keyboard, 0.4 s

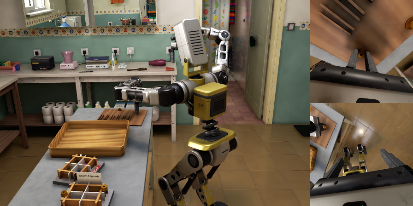R 151 468 2060, 0 100 0, 75 0 66, 110. L -147 804 1994, 0 100 0, -27 0 96, 23. Base. Camera 831, -1 35 94, 100 3 0

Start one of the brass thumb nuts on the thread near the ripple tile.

L> a8 r61 s25 q4 x10
